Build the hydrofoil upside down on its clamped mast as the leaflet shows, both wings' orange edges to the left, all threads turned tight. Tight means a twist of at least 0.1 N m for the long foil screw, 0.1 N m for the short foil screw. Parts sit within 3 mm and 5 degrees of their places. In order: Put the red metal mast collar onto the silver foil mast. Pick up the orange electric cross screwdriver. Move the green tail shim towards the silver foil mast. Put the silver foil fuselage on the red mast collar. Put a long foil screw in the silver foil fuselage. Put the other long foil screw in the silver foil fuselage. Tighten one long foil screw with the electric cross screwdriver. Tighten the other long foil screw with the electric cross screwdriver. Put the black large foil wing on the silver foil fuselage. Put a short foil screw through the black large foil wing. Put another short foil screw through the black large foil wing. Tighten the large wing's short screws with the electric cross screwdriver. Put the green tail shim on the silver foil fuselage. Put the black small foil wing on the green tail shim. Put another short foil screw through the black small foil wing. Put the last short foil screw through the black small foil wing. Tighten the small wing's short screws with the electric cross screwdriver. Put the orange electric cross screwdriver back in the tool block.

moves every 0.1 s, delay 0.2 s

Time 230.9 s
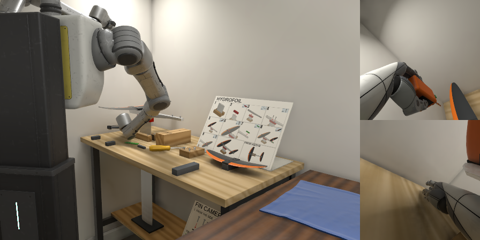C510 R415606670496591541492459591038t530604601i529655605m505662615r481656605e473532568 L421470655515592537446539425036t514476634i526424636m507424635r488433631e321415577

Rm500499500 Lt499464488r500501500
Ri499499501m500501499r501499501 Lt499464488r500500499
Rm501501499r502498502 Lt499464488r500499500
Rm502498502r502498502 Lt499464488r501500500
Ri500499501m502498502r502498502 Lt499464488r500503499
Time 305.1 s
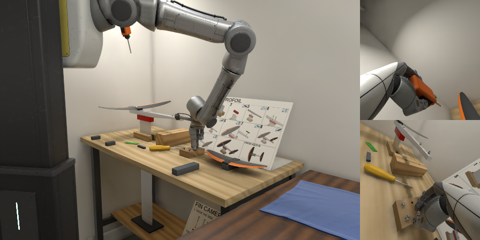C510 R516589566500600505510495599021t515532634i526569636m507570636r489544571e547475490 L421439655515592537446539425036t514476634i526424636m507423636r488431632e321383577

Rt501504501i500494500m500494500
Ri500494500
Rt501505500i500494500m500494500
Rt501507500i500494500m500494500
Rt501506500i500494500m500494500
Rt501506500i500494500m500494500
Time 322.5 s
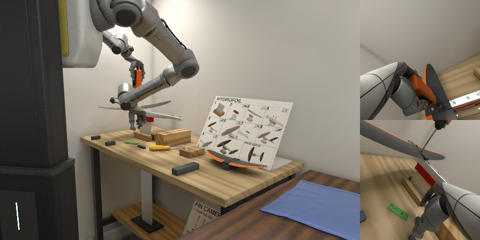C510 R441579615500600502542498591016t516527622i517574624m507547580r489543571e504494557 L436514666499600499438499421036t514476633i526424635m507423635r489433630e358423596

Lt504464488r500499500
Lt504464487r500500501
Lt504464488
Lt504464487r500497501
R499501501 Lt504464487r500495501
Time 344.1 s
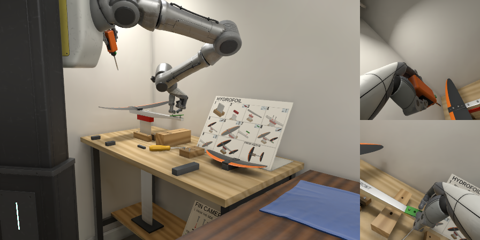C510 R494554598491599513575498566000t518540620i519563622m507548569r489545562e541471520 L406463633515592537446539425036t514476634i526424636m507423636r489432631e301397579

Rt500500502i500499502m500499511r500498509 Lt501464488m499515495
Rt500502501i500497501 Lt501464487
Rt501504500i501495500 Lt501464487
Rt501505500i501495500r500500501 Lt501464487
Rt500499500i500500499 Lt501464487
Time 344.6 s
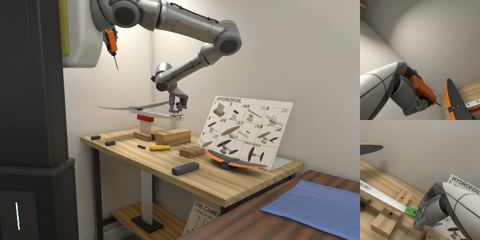C510 R494554598491599513575498566000t518541622i519561624m507546580r489543571e541471520 L406463633515592537446539425036t514476634i526424636m506423636r489432631e301397579

R500500499t500498500 Lt501464487r500500499
R501502499i499502500 Lt501464487
Lt501464487r500501499
Lt501464488r500504499
Lt501464487
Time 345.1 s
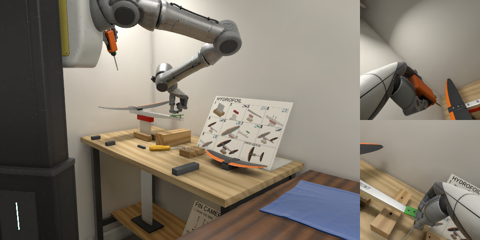C510 R494555598491599513575498566000t518541622i519561624m507547580r489543571e541472520 L406463633515592537446539425036t514476634i526424636m506423636r488432631e301397579

Lt501464487
Lt501464487r500499500
Lt501464487
Lt501464487
Lt501464487r500502500
Lt501464487
Lt501464487r500501500
Lt501464487r500497501
R499500499 Lt501464487
Lt501464487r500499500
R499499499 Lt501464487
Lt501464487r500501499
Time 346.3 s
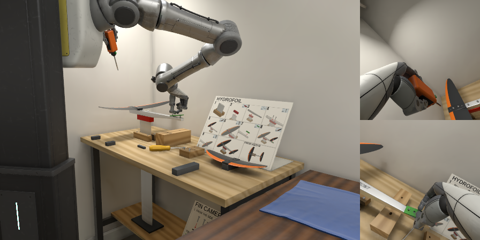C510 R494555598491599513575498566000t518541622i519561624m507547580r489543571e541472520 L406463633515592537446539425036t514475634i526424636m506423636r488432631e301397579

R499499499 Lt501464487
Lt501464487r500502500
R498500498 Lt501464487r500502500
Lt501464487r500501500
R498499498 Lt501464487m500516494r500498500
Lt501464487
R498499498 Lt501464487r501500500
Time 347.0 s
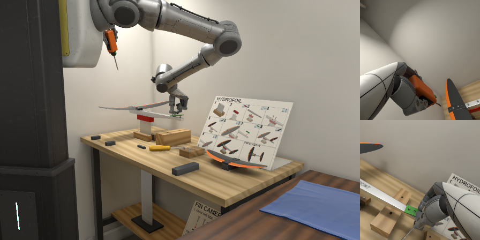C510 R494555597491599513575498566000t518541622i519561624m507547580r489543571e541472520 L406463633515592537446539425036t514475634i526424636m506423636r488434631e301397579

Lt501464487r501503499
Lt501464487
Lt501464487r500501500
Lt501464487
Lt501464487
Lt501464487r500499500
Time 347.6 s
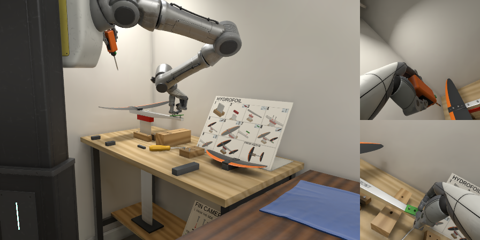C510 R494555597491599513575498566000t518541622i519561624m507547580r489543571e541472520 L406463633515592537446539425036t514476634i526424636m507423636r489433630e301397579

R499499499 Lt501464487
Lt501464487r500501500
Lt501464487r500502499
Lt501464487r500501500
Lt501464487
R499499499 Lt502464487
R500500500 Lt502464487r500499500
Lt502464487
R500500500 Lt502464487
R499500499 Lt502464487r500502500
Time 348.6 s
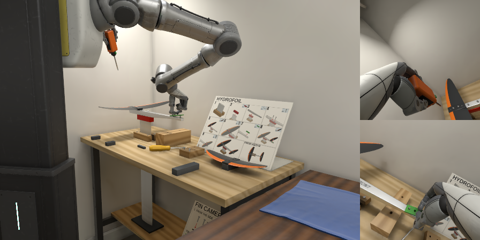C510 R494556597491599513575498566000t518541622i519561624m507547580r489543571e541472520 L406463633515592537446539425036t514475634i526424636m507423636r488432631e301397579

R499500499 Lt502464487
Lt502464487r500501500
R499500499 Lt502464487r500497500
Lt502464487
R498500499 Lt502464487r501500500
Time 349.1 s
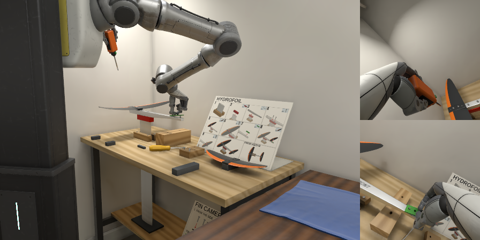C510 R494556598491599513575498566000t518541622i519561624m507547580r489543571e541473520 L406463633515592537446539425036t514475634i526424636m507423636r488433631e301397579

Lt502464487r500504499
R498500499 Lt502464487
R498501498 Lt502464487r500502500
Lt502464487r500498501
R498500498 Lt502464487r500497501
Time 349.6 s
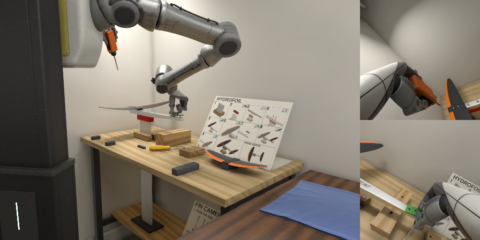C510 R494556598491599513575498566000t518541622i519560623m507547580r489543571e541473520 L406463633515592537446539425036t514476634i526424636m507423636r488434630e301397580

R498500498 Lt502464487r500497501
R498501498t500500501 Lt502464487r500499500
Lt502464487
Lt502464487r500501499
Ri500500501 Lt502464487r500502499
R499500499t500499500 Lt502464487
Lt502464487r500502500
Lt502464487
Lt502464487r500499500
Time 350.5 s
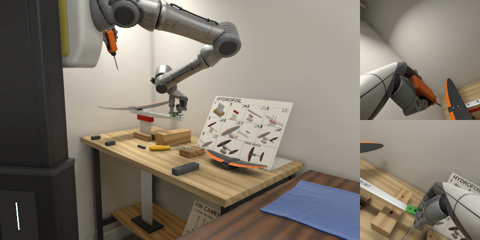C510 R494556597491599513575498566000t518541622i519560624m507547580r489543571e541473520 L406463633515592537446539425036t514476634i526424636m507423636r488434631e301397580

Lt502464487r500497501
Lt502464487
Lt502464487r500501500
R498501498i499501501 Lt502464487
Lt503464487r500501499
Lt503464487r500499500
Lt503464487r501500500
R498501498 Lt503464487r501502500
Lt503464487
Lt503464487r500500499
R498501498 Lt503464487r500498500
Lt503464487r499500500
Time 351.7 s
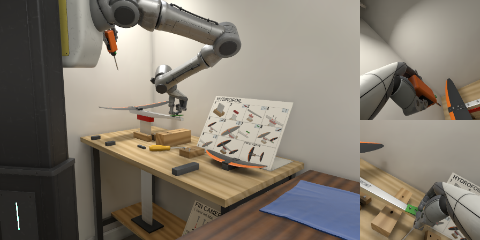C510 R493556597491599514575498566000t518541622i519561624m507547580r489543571e541473520 L406463633515592537446539425036t514476634i526424636m507423636r489433631e301397580

R498501497 Lt503464487r500503499
Lt503464487
R498501498 Lt503464487r500501500
Ri500499500 Lt503464487
Lt503464487
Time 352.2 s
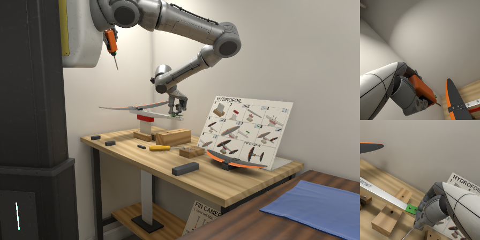C510 R493556597491599514575498566000t518541622i519562624m507547580r489543571e541473520 L406463633515592537446539425036t514476634i526424636m507423636r488434630e301397580

Lt503464487r500498500
Lt503464487
Ri500498500 Lt503464487r501500500
Lt503464487r501503499
Lt503464487
Lt503464487r500501500
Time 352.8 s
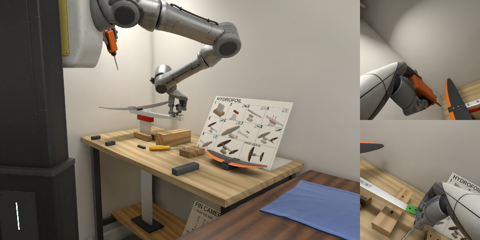C510 R493556597491599514575498566000t518541622i519561624m507547580r489543571e541473520 L406463633515592537446539425036t514475634i526424636m507423636r489433631e301397580

Ri500500499 Lt503464487
R500500499 Lt503464487
R500502499 Lt503464487r500499500
R500503499 Lt503464487
R499503499 Lt504464487r500501500
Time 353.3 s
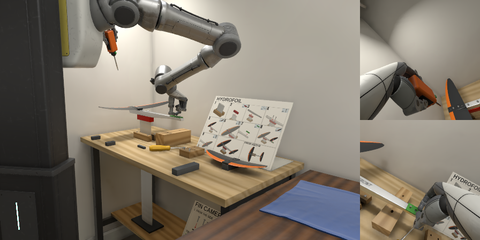C510 R493557597491599513575498566000t518541622i519560623m507547580r489543571e541474520 L406463633515592537446539425036t514475634i526424636m507423636r489433631e301397579

R499502499 Lt504464487r500502500
Lt504464487
Ri500501501 Lt504464487r500499500
Lt504464487r500497501
Rt500500501 Lt504464487r500498500
Lt504464487r500501500
R500501499i499501502 Lt504464487
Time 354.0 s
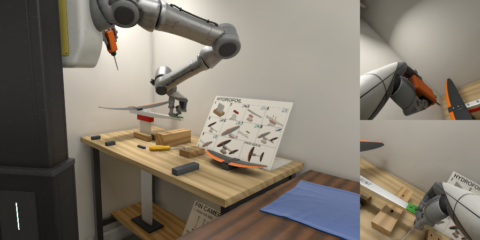C510 R493558597491599514575498566000t518541622i519560623m507547580r489543571e541474520 L406463633515592537446539425036t514475634i526424636m507423636r488432631e301397580

Lt504464487r500502500
R500501499 Lt504464487r500499500
Lt504464487r500498500
Ri499502501 Lt504464487
Ri499503501 Lt504464487r500502500
R500497499t500499500 Lt504464487r500503499
R501490497 Lt504464487r500501500
R502481494 Lt504464487r500498500
R507474487i500499500 Lt504464487
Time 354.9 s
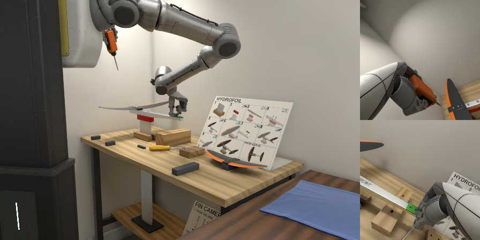C510 R494557597491599513575498566000t518541622i519562624m507547580r489543571e541473519 L406463633515592537446539425036t514475634i526424636m507423636r488434631e301397580

R513472482i500499499 Lt504464487r501500500
R514476482t500501500i500499499 Lt504464487r500503499
R511483485 Lt504464487
R505491492 Lt504464487r500501500
R501497497 Lt504464487r500499501
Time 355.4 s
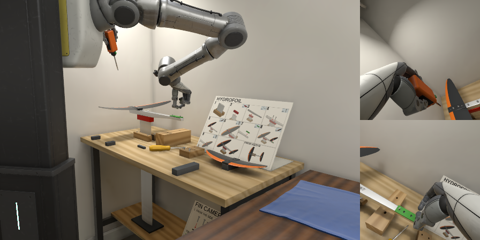C510 R499546590491599514575498566000t518541622i519561624m507547580r489543571e546463511 L406463633515592537446539425036t514475634i526424636m507423636r488433630e301397579

Lt504464487
Lt504464487r500498501
Lt504464487r500498501
Lt505464487r500498500
Lt505464487
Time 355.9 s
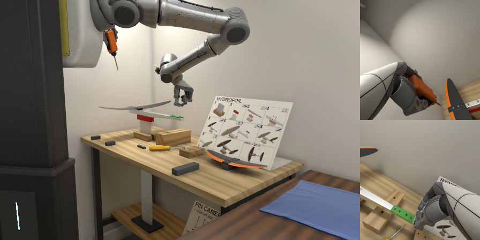C510 R500545589491599513575498566000t518541622i519561624m507547580r489543571e546462510 L406463633515592537446539425036t514475634i526424636m507423636r488433631e301397580

Lt505464487
Rt500499501i500502502m500500501 Lt505464487r501503499
Rt498490507i498513509m499501510 Lt505464487m498516494
Rt494473513i499530513m498515537 Lt505464487
Rt493460510i503541508m499538549 Lt505464487r500501500
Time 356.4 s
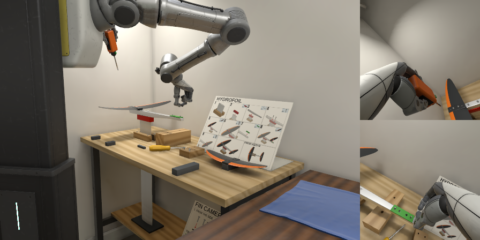C510 R500545589491599513575498566002t517538625i518566628m507547584r489543571e546462510 L406463633515592537446539425036t514475634i526424636m507423636r489433631e301397580

Rt493461502i506532502m499560539 Lt505464487
Ri507519498m502549516 Lt505464487m500516494r500499500
Ri505508498m502528502 Lt505464487
Rt499496499 Lt505464487
Lt505464487r500502500
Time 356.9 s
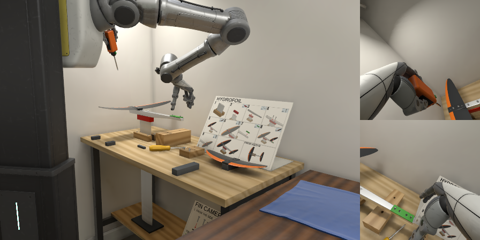C510 R500544589491599513575498566101t509492634i524611635m506607636r489543571e546462510 L406463633515592537446539425036t514475634i526424636m506423636r489433631e301397580

R501499497500497500500t501505501i500500499m500495500 Lt505464487
R505498492500491499500t501505501i500499499 Lt505464487r500501500
R511498486500483499500i500500499e506478478 Lt505464487r500498500
R514499481500476499500i500503498 Lt505463487
R517499477499471499500i500504498 Lt505464487r501500500
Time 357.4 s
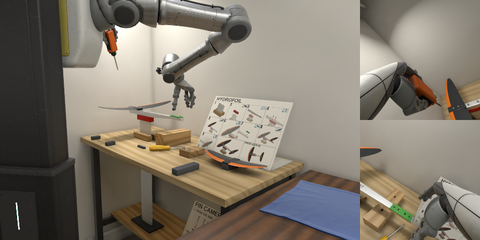C510 R501544588490599512570498572095t509495634i525604637m507608635r489543571e547461507 L406463633515592537446539425036t514475634i526424636m507423636r488433631e301397580

R519499475499469499500 Lt505464487r500503499
R520498476500468499500t500503500i501507498m500498500 Lt505464487
R520498476500467499500t500511501i501504499m500494500r500500498 Lt505464487r500501500
R519498476500468499500t500499500i501506498m500501500r500501500 Lt505463487
R518498476500469500500i500503498r500500501 Lt505463487
